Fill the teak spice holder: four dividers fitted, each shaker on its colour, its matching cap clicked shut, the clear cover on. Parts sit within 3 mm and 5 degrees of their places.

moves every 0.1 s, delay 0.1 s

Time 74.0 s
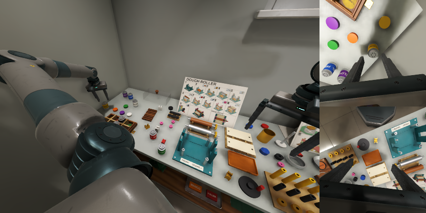C538 R603586311500600500442500581128e633532232 L382628435491597524406500466058e384530339 E555538

hold
hold
hold
L500507499500499500500
L500515499
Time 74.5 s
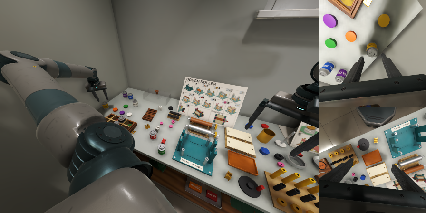C538 R603586311500600500442500581128e633532232 L381628436491597525406500465058e384530340 E555538

L500522499
L500525499
L500521499
L500517499
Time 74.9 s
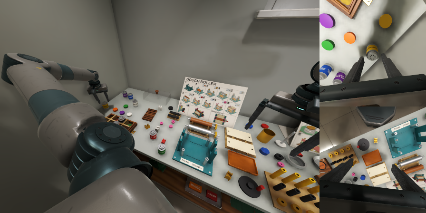C538 R603586311500600500442500581128e633532232 L381634436491597524407500464058e385533342 E555538

hold
L500504498
hold
hold
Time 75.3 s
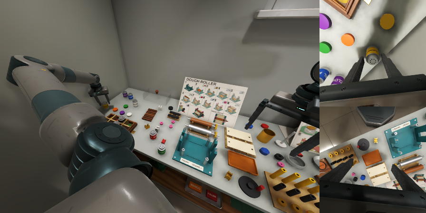C538 R603586311500600500442500581128e633532232 L381639436491597524407500464058e386535343 E555538

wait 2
L500499499500500500460
L500498499500500500460
L500498499500500500460
L500498499500500500490
